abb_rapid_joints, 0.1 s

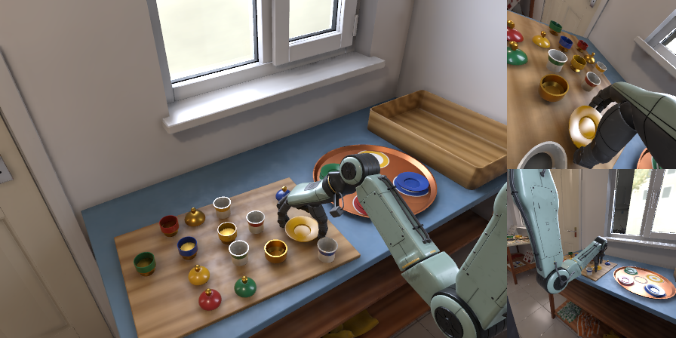R joints 7 -2 116 20 -82 -31, 528 28 793, 0 0 -100, 90 44 0, 91, tips 20 1 148, 31 111 150, 8 112 150, -13 49 79. Torso joints 616. Base. Camera -27 502 1543, 69 -41 -60, -54 -84 -4
MoveAbsJ [7.2,-2.5,115.7,19.6,-81.5,-30.8], vmax, fine, tool0;
g_MoveTo 91.5;
Set_thumb [19.6,1.0,148.2];
Set_index [30.9,111.4,149.8];
Set_middle [8.0,111.7,149.6];
Set_ring [-13.3,48.7,79.4];
Set_torso [616.5];
Set_base [0.0,0.0,0.0];

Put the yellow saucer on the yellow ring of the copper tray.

g_MoveTo 75.1;
Set_thumb [19.6,12.0,149.2];
Set_index [30.9,107.4,150.8];
Set_middle [8.0,107.7,149.6];
Set_ring [-13.3,48.7,76.4];
